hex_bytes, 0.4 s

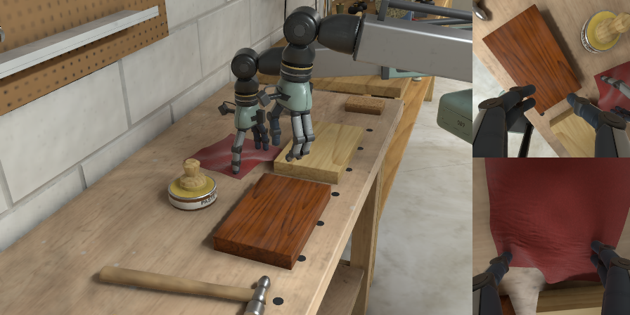R 3 599 1129, 0 100 0, 49 0 87, 122, tips 0 -70 145, 12 69 147, -12 70 147. L 76 462 906, -13 99 2, -49 -8 87, 48, tips 0 33 146, 12 -32 147, -12 -32 147. Camera 615, -2 47 88, 100 5 0

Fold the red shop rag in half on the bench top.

81A83C7FF8017FC7BC0008008498228008008008007DA80D8008008008008008009EE800800800800800800800800800
